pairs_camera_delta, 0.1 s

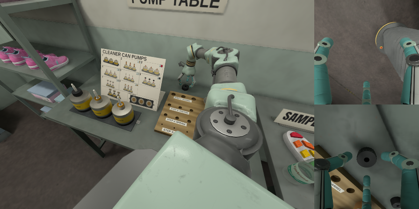R 220 -162 867, 0 67 74, 99 -10 9, 69, tips 0 -43 147, 37 21 146, -37 22 147. L -459 398 150, 0 67 74, 35 -69 63, 142, tips 0 82 147, 71 -41 147, -71 -41 147. Base. Head -50 48. Camera 567, 0 -67 -74

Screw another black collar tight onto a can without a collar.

R: position x=+1 y=+10 z=+10 grip=-5 thumb thumb_x=+0 thumb_y=+5 thumb_z=+0 index index_x=-4 index_y=-2 index_z=+0 middle middle_x=+4 middle_y=-3 middle_z=+0 | L: position x=+0 y=+0 z=+0 rotation rx=+0.1 ry=+0.0 rz=+0.0 | base forward=+0 left=+0 turn_left=+0.0
